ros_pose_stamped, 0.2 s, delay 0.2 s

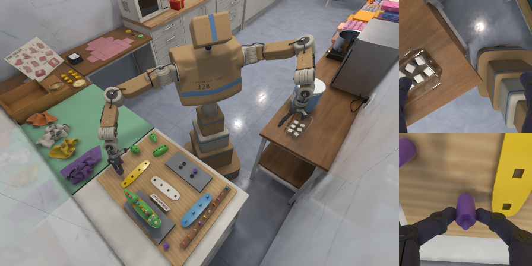R 311 -700 870, 15 -21 -97, 82 57 0, 19, tips 0 -18 145, 0 18 146. L 430 358 1042, 0 0 -100, 0 -100 0, 126, tips 0 75 146, 0 -74 147. Base. Camera 997 -312 1915, -60 13 -79, 29 96 -7
right_pose: {position: {x: 0.3113, y: -0.7004, z: 0.8696}, orientation: {x: 0.457, y: 0.880, z: -0.062, w: 0.115}}
right_gripper: {position: 0.0188}
right_thumb: {thumb_x: 0.0000, thumb_y: -0.0176, thumb_z: 0.1453}
right_index: {index_x: 0.0000, index_y: 0.0178, index_z: 0.1459}
left_pose: {position: {x: 0.4305, y: 0.3576, z: 1.0419}, orientation: {x: -1.000, y: 0.000, z: 0.001, w: 0.000}}
left_gripper: {position: 0.1261}
left_thumb: {thumb_x: 0.0000, thumb_y: 0.0746, thumb_z: 0.1460}
left_index: {index_x: 0.0000, index_y: -0.0741, index_z: 0.1465}
base: {forward: 0.0000, left: 0.0000, turn_left: 0.000}

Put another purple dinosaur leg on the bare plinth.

right_pose: {position: {x: 0.3349, y: -0.5918, z: 0.8777}, orientation: {x: 0.415, y: 0.901, z: -0.054, w: 0.117}}
right_gripper: {position: 0.0038}
right_thumb: {thumb_x: 0.0000, thumb_y: -0.0025, thumb_z: 0.1392}
right_index: {index_x: 0.0000, index_y: -0.0044, index_z: 0.1361}
left_pose: {position: {x: 0.4308, y: 0.3575, z: 1.0418}, orientation: {x: -1.000, y: 0.000, z: 0.001, w: 0.000}}
